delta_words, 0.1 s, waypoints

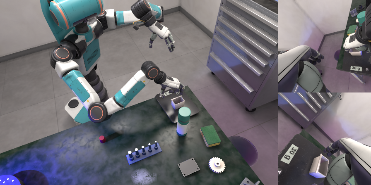R 102 812 667, 4 99 -17, 97 -1 23, 84, tips 14 -2 122, 24 96 121, 7 97 123, -9 31 76, -17 31 66. L 57 630 833, 0 100 0, -91 0 41, 93, tips 15 10 122, 21 -103 119, 4 -105 123, -13 -106 119, -28 -102 98. Camera 1660, -7 76 65, 100 9 0

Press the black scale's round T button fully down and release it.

R left 62 down 2 away 29 tipaway 7 cw 2 tipleft 8 close 1t500500500i500500500m500500499r500501502l500501505 L right 0
